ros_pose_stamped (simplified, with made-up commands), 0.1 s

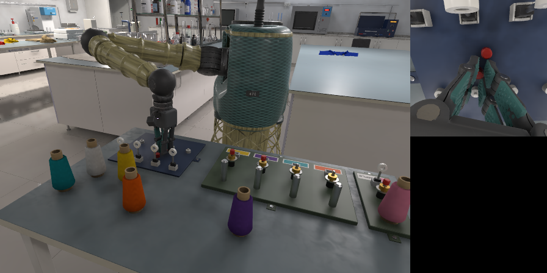R 594 -306 32, 0 0 -100, -53 -85 0, 11. Camera 1363 -63 455, -90 -12 -43, -14 99 3
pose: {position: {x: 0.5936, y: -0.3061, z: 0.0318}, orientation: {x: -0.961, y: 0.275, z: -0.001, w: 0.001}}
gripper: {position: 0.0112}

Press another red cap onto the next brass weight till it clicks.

pose: {position: {x: 0.5951, y: -0.2965, z: 0.0573}, orientation: {x: -0.961, y: 0.275, z: -0.002, w: 0.001}}
gripper: {position: 0.0000}
